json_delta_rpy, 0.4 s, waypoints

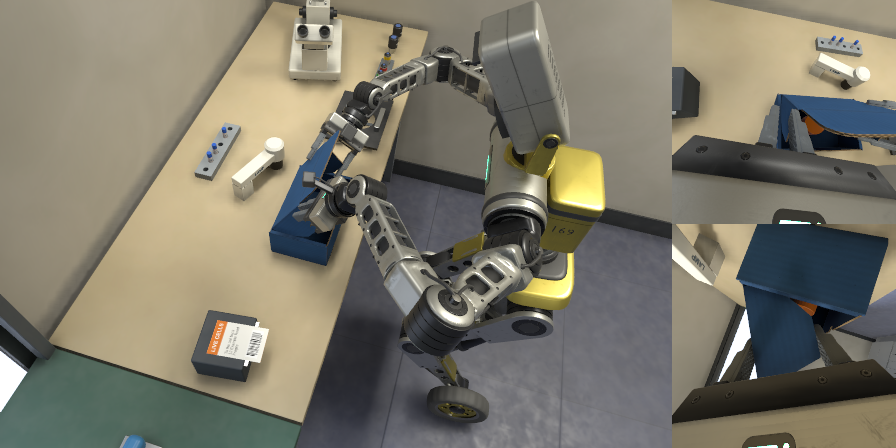R 488 -34 137, 33 81 -49, -86 4 -51, 75. L 483 182 215, 67 -18 -72, -22 -98 4, 15. Base. Camera 270 835 1112, 12 -58 -81, -97 -24 3

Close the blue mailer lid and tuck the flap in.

{"right": {"position": {"x": 0.4, "y": -0.4, "z": -0.5}, "rotation": {"roll": -0.4, "pitch": 0.0, "yaw": -0.1}, "grip": 0.64}, "left": {"position": {"x": 38.9, "y": -57.0, "z": 47.0}, "rotation": {"roll": 2.4, "pitch": 4.6, "yaw": -23.5}, "grip": 0.07}, "base": {"forward": 0.3, "left": -0.2, "turn_left": 0.0}}
